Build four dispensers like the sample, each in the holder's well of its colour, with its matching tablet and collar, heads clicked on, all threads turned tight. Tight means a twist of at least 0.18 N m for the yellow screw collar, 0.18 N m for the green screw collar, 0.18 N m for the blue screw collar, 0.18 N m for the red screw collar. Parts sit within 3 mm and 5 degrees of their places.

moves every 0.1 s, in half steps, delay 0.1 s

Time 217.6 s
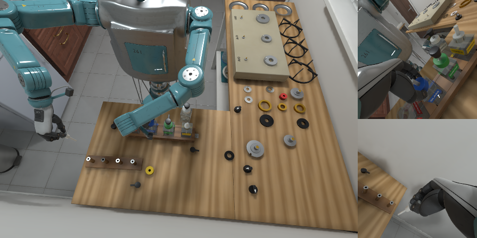C565 R388659308500600500481500402000t515539624i524551626m506556625e350599391 L466691334499600501462500408032t516476624i524429625m507429625e513630348

L502502498500524498500t500501500i500499500m500499500
L502500500500508498500
L502500500500504500500t500501500i500498500m500498500
L502500500498504500500t500501500i500498500m500498500
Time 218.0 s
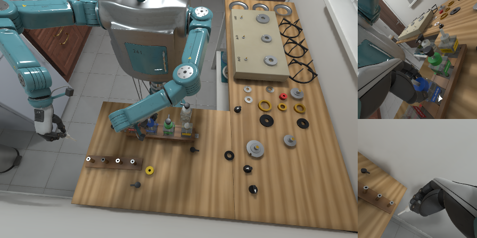C565 R389659308500600500481500402000t515539624i524551626m506556625e350599391 L466691334499600501446500416036t516479624i524428625m507428625e509628348

Lt500504500i500496500m500495500
Lt499510500i500491500m500491500
Lt499508500i500493500m500493500
hold
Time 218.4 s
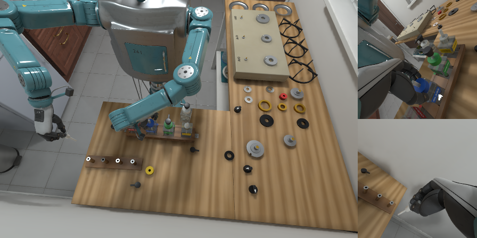C565 R389659308500600500481500402000t515539624i524551626m506556625e350599391 L467691334499600500445500416049t516485624i524421625m507420625e509628348

L500500500500498500500
L500500500500478500500
L500502500500450500500i499500500
L500502500502422500500e546508495
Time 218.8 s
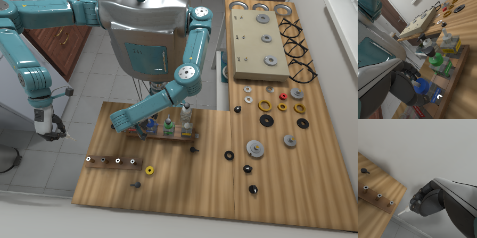C565 R388659308500600500481500402000t515539624i524551626m506556625e350599391 L467691334500600500451499413054t515488624i524419625m507418625e510629348

L500500498502402500500
L500498498500392500500e590502495
L500500500500390500500
L500500502500390502500e610494509
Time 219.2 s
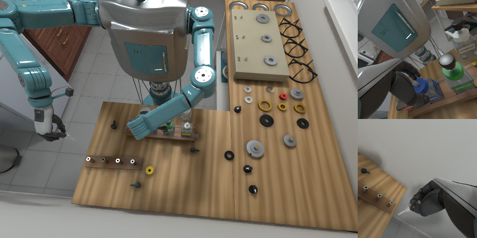C565 R388659308500600500481500402000t515539624i524551626m506556625e350599391 L467691334500600499527499404054t515488624i523419625m507418625e524630347

L500500502500390502500
L502498500500390502500e595478521
L500498500500392502500
L500500502500408502500e555454520
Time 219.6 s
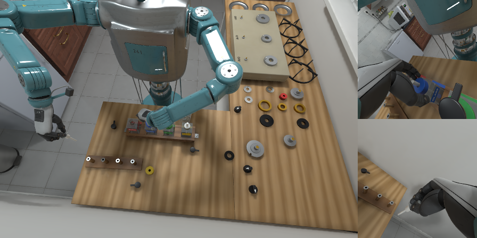C565 R389659308500600500481500402000t515539624i524551626m506556625e350599391 L467691334501600499589499455054t515488624i523419625m507418625e546627350

L500500502500426502500e526442513
L500500500500436500500
L500500500500440500500
L500500502502448500500
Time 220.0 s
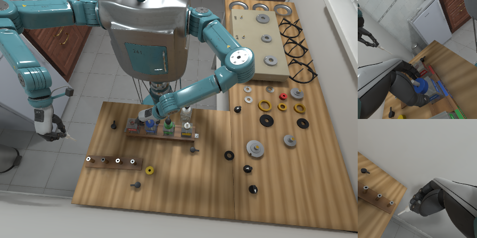C565 R389659308500600500481500402000t515539624i524551626m506556625e350599391 L467691334501600499600499508054t515488624i523419625m507418625e553615354

L500498504502452502500e494472503
L498500502502454500500
L500500498500454500500
L500500498500444500500
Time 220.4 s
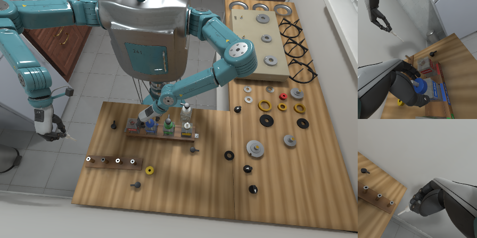C565 R389659308500600500481500402000t515539624i524551626m506556625e350599391 L467691334501600500591499543054t515488624i523419625m507418625e552608354

L500500498500422500500
L498500498498404500500e468536482
L498498498498394500500
L498498498500390500500e414518474
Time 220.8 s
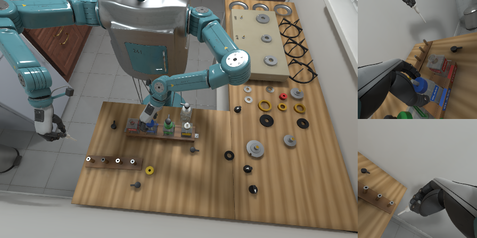C565 R389658308500600500481500402000t515539624i524551626m506556625e350599391 L467691334500600500550500587054t515488624i523419625m507418625e550616352

L500502500500388500500
L500500500500390498500e401522483
L500500500500390498500
L498500502500394498500t500496500i500504500m500504500e415528496
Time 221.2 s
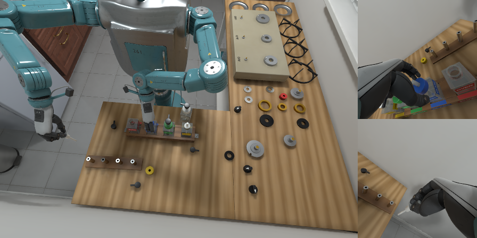C565 R388659308500600500481500402000t515539624i524551626m506556625e350599391 L467691334499600500480499598054t515488624i523419625m507418625e531621348

L498502504502412498500t500495500i500502500m500502500e430506500
L500500502502434498500t500499500m500501500e448484504
L500500500500464500500t500496500i500505500m500505500
L500500500500486500500t500491500i500510500m500511500
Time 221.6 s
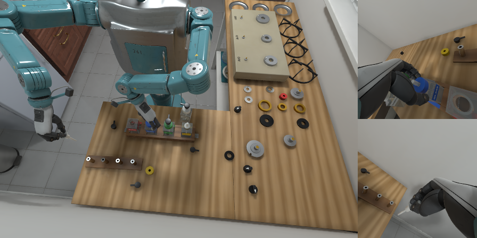C565 R388658308500600500481500402000t515539624i524551626m506556625e350599391 L467691334500600501422500563049t515485624i523421625m507421625e516623347

L500502500500494500500t500489500i500512500m500512500
L500500500500496500500t500497500i500502500m500502500
Lt501488498i500505499m500504498
Lt502478494i499509497m499508496
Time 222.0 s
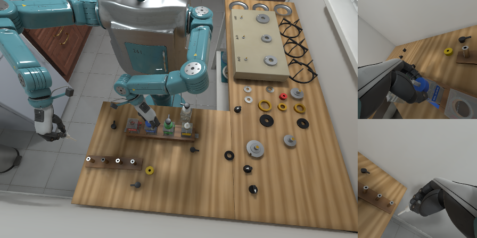C565 R389659308500600500481500402000t515539624i524551626m506556625e350599391 L467691334500600500419500559035t515479625i524428626m507429626e515623348

Lt502475493i499512497m499511496
Lt502474492i498515496m499513495
Lt502475493m500513496
L500500500500508500500
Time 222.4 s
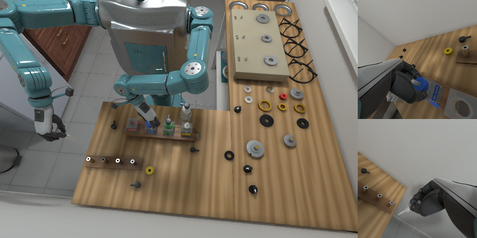C565 R389659308500600500481500402000t515539624i524551626m506556625e350599391 L467691334500600501419499559031t515476624i524429625m506430625e515623348

L500500500500532500500t502475492
L500500498500560500500e532474498
L500500498500586500500
L500500500500602500500
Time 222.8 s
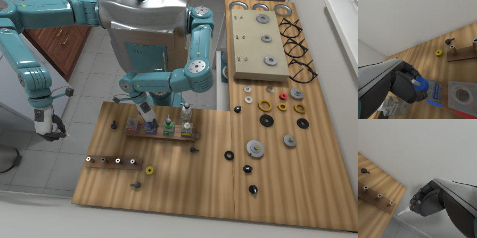C565 R389659308500600500481500402000t515539624i524551626m506556625e350599391 L466691334500600500442500581031t515476624i524429625m506431625e519621347

L500502502500608502500e585474506
L500502500500608502500
L500500500500608500500e593478519
L500502502500608500500
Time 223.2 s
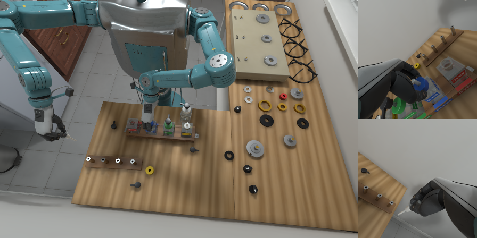C565 R389659308500600500481500402000t515539624i524551626m506556625e350600391 L467691334500600500518500598031t515476624i524429625m506431625e536615349

L500502502500610500500e572472526
L500502502502600502500
L498502500502568502500
L498502500500542502500
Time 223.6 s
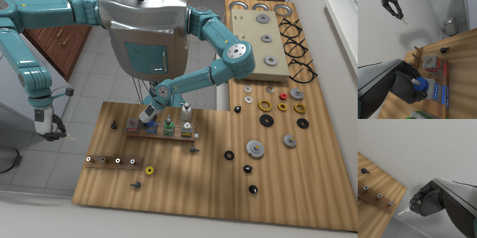C565 R389659308500600500481500402000t515539624i524551626m506556625e350599391 L467691334501600500580500559031t515476624i524429625m506431625e550609354

L498502502500530500500
L500502502502528500500e476464503
L498502502502528500500
L500502500500528500500
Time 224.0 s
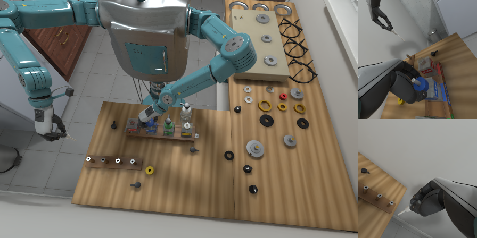C565 R389659308500600500481500402000t515539624i524551626m506556625e350599391 L467691334500600500592500539031t515476624i524429625m506431625e548603355

L500502498500528500500e480482500
L498502498498534500500
L498502500500546500500
L502502500500556500500e549618490
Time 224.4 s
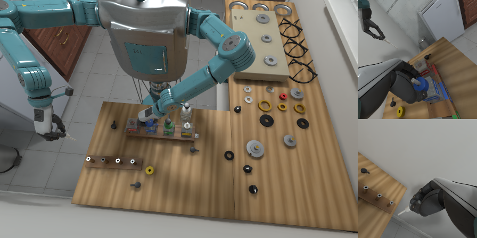C565 R388659308500600500481500402000t515539624i524551626m506556625e350599391 L466691334500600499599500516031t515476624i524429625m506431625e546602354

L500502500500560500500e521606491
L500502500500574500500
L500502502500594500500
L500502502500606500500
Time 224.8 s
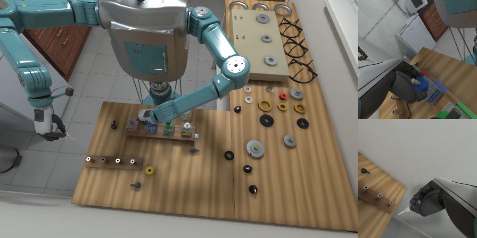C565 R389658308500600500481500402000t515539624i524551626m506556625e350599391 L467692334500600500594500466031t515476624i524429625m506431625e551623352

L500502500500610500500e407526477
L500502500500612500500
L500502502498610500500e392506487
L498502502498596500500
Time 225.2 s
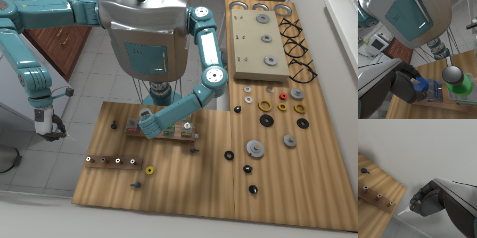C565 R388659308500600500481500402000t515539624i524551626m506556625e350599391 L467692334499600500539501408031t515476624i524429625m506431625e533630348

L500502502498580498500e421490499
L502502502500552498500
Lt495474492m500509497
L504502500
